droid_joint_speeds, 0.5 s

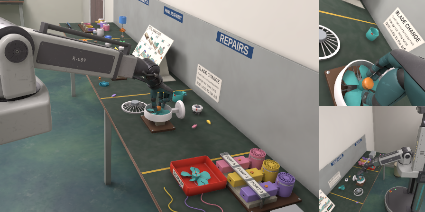R joints -5 71 60 12 -36 -20, 659 90 87, -1 -2 -100, 95 31 -1, 29, tips 15 26 122, 24 69 123, 6 70 123, -9 31 78, -18 32 70. Torso joints 698. Base. Camera -156 -884 712, 58 69 -44, 78 -62 7

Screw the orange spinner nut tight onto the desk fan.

[0.21, 0.08, 0.159, 0.79, -1.13, -2.22, 0.69, 0.000, 0.000, 0.000, 0.000, 0.000, 0.000, 0.000, 0.000, 0.000, 0.000, 0.000, 0.000, 0.000, 0.000, 0.000, 0.000, 0.000, 0.000, 0.000]
